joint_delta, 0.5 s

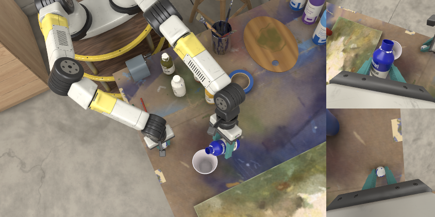R joints 8 72 41 69 -57 62 -139, 717 1 15, 0 0 -100, 6 -100 0, 29. L joints -2 63 -25 40 34 63 83, 878 190 203, 33 -25 -91, -93 -25 -27, 53. Camera 1140 37 1517, -36 2 -93, 40 91 -14

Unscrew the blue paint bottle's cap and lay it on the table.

R500500500501501501501523 L452519452538450437519496
